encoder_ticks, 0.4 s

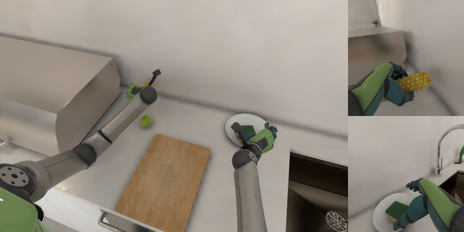R joints 69 3 -74 53 10 -34 112, 798 103 122, 44 65 -62, 89 -37 26, 96, tips 15 -12 123, 21 105 125, 4 106 125, -13 107 122, -27 101 104. L joints 34 32 -4 79 -25 -95 108, 596 604 84, 45 38 -81, 44 -88 -17, 40, tips 16 -20 124, 21 -76 125, 3 -74 125, -12 -71 121, -27 -72 109. Camera 232 -200 814, 39 58 -72, 81 -59 -4
2836,2082,1207,2647,2162,1665,3322,96,15,-12,123,21,105,125,4,106,125,-13,107,122,-27,101,104,2437,2411,2004,2946,1762,964,3281,40,16,-20,124,21,-76,125,3,-74,125,-12,-71,121,-27,-72,109

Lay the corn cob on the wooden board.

2853,2228,1213,2863,2233,1582,3293,96,15,-12,123,21,106,124,4,106,125,-13,107,122,-28,103,103,2340,2442,2017,3147,1871,988,3170,26,16,-41,119,21,-66,123,4,-66,123,-12,-69,121,-27,-71,109
